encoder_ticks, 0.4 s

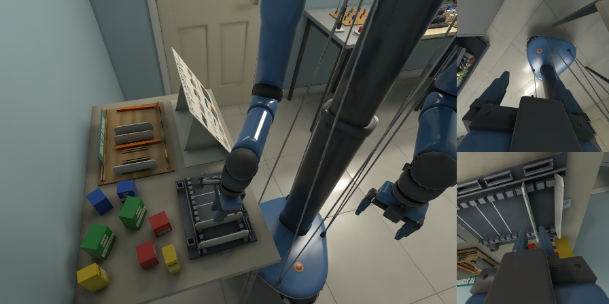R joints -23 -12 111 -13 -91 -122, 388 -137 86, 22 -15 -96, 58 82 0, 26. L joints 6 -49 144 0 -96 -6, 150 223 153, 0 0 -100, 0 -100 0, 94. Torso joints 845. Base. Camera 645 98 762, -51 -41 -76, -65 76 3
1781,1916,3310,1898,1012,656,26,2115,1491,3691,2048,961,1979,94,845,0,0,2048

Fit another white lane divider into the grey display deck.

1854,1971,3291,1898,918,804,26,2114,1492,3691,2047,960,1980,94,845,0,0,2048
